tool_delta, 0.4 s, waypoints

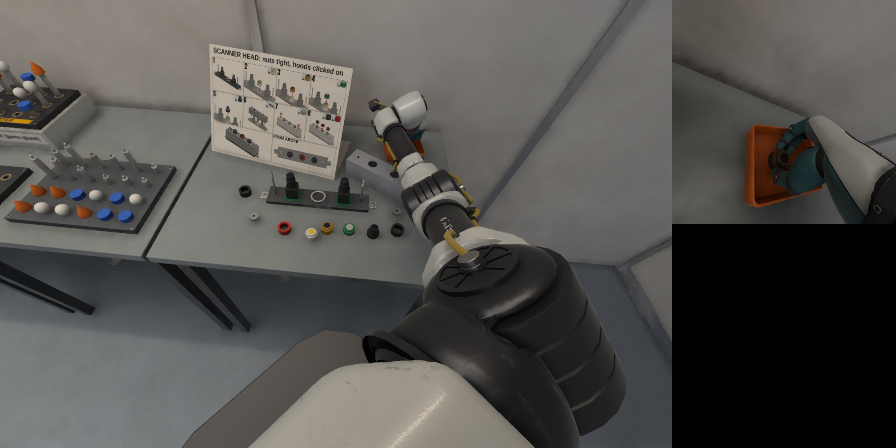R 227 591 736, 0 100 0, 44 0 90, 25, tips 15 27 124, 24 66 125, 6 67 124, -10 43 56, -22 42 51. Base. Head -41 53. Camera 1435, 2 81 58, 100 -2 0

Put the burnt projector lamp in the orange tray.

R500500501500500500503t500497500i500502500m500502500r500500500l500500500 B500500500
